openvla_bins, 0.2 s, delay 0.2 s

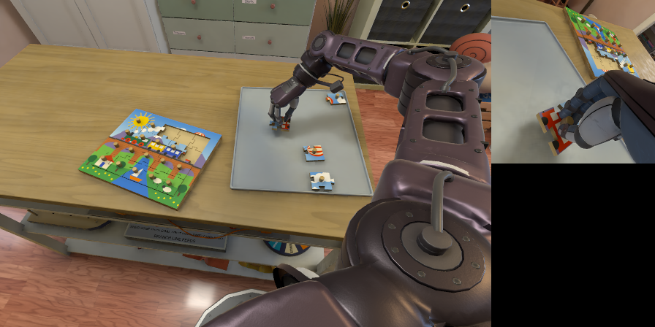R 101 -123 669, 0 57 82, -94 29 -20, 5, tips 13 29 104, 20 46 106, 5 46 105, -8 34 51, -18 33 46. Base. Head -34 55. Camera 530, 0 -57 -82

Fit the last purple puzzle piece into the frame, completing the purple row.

128 128 128 128 128 128 0 128 128 128 128 128 128 128 128 128 128 128 128 128 128 128 128 128 128 128 128
